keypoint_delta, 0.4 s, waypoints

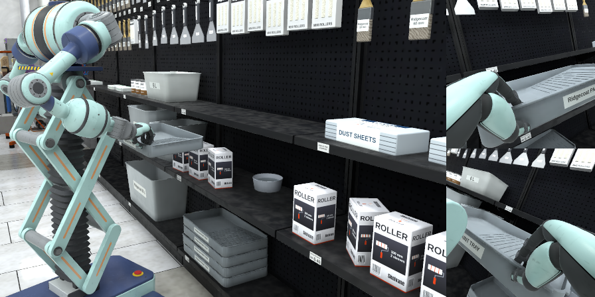R -315 327 1626, 7 81 59, 47 -55 69, 2, tips 16 37 124, 21 55 126, 4 52 124, -12 55 119. L -479 347 1907, 61 73 -29, -79 55 -27, 0, tips 16 -36 124, 22 -54 126, 3 -47 121, -12 -49 121. Camera 1008, 0 21 98, 100 0 0

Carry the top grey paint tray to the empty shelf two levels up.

R550378513514490513508493506t495536481i497474486m500502503r501500501 L553380514518490509516486507t500464480i497521490m502506496r500500500
